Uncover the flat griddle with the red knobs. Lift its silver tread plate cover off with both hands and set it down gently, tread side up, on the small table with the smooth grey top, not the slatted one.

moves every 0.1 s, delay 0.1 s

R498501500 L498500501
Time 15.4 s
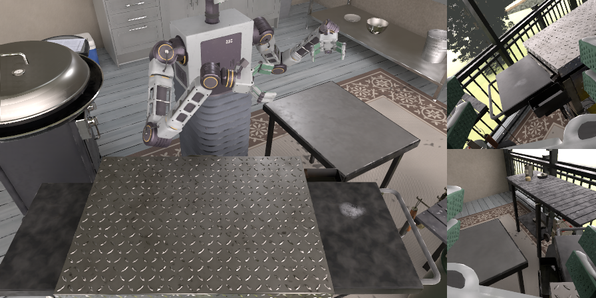C543 R543666517598516506500537407112e428738528 L615680596478511403405520524112e578748701

R497506495497501499500 L501501498500500499500
R496514486493503499500 L504503493501500498500
R492523475487506498500 L508505486502500496500
R488531465481509497496 L512506481503500494496
R483536459477511496500 L514507477503501492500
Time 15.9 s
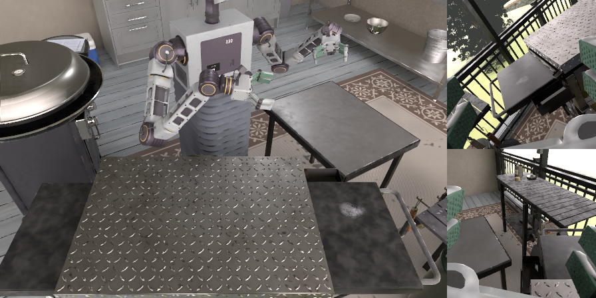C543 R541675507599514496493520402108e420742532 L619682591479515403406525525108e584745701

R477538456476512495500 L514509475503501492500
R469535456475514495500 L512510473503500491497
R461531459476515494500e464514536 L511511473502500490500
R455525465478515493494 L508511473502500490497
R450520471482514493500 L505511473502500490500
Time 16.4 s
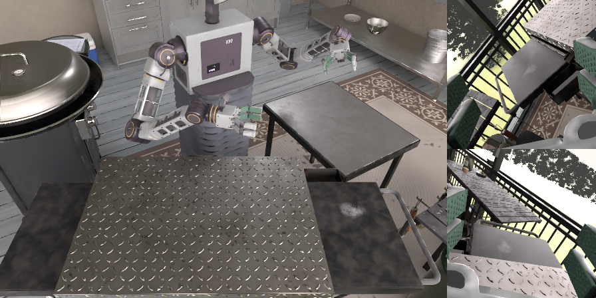C543 R527691487596499472472484405106e404748546 L626687578480522405411537527104e593739699

R447514476486513493496 L502512474502501490497
R446509481490511492500 L499512475501501490500
R447505485492510492497e474498532 L497512476501501490496
R446502488495509492500e486505536 L494512477500501490500
R446500490498508491500 L492512478500501490500
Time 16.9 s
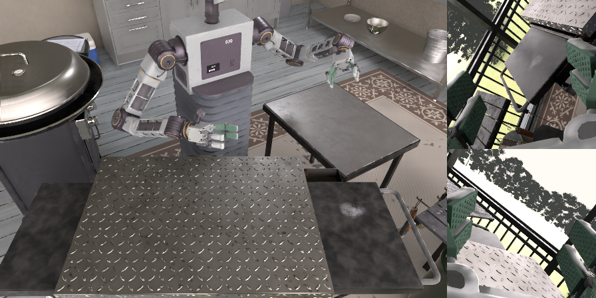C543 R497696475586479453449469420095e383749569 L626693563482529406421552531094e603732696

R443499491500507490496 L489513477500501490496
R438499492502506489500 L486514476499501489500e513487496
R434499492504505488496 L483515476498502488496
R434499491506504487500 L480515478498502488500
R434499490509504486496 L478514479498502489497
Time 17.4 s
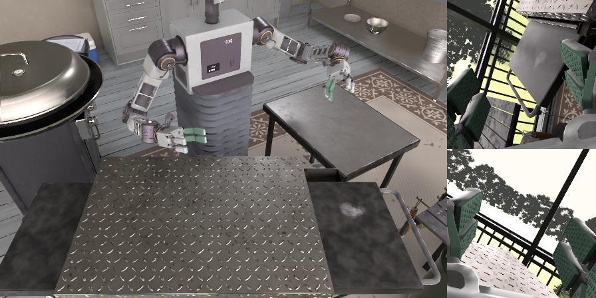C543 R465696470575467443436483425086e390758589 L619701550486531406434568532086e608727693

R433499490511503486500 L477514480497502490500
R433501489513502485497 L476514481496502489496
R434503487514500484500 L475514482496502489500
R436506484516500483496 L475514483496502490497
R436508481517500483500 L474514483495501490500
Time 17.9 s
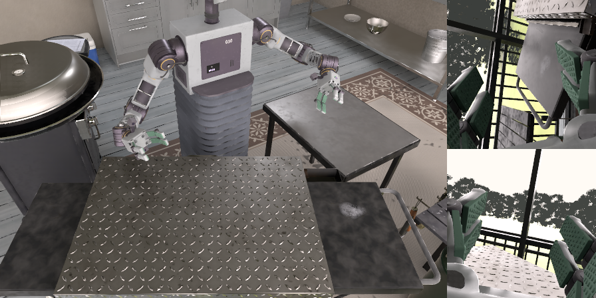C543 R431697463564464432433518428074e388756595 L607708540488528405449581530075e610727689

R438511479519499482497 L474514484495501490497
R439514477520499481500 L474515485495502490500
R441517475521499481500 L475515485495502490497
R443520473522500481500 L475515485494501489500
R445522471522500480496 L475515486493500489500
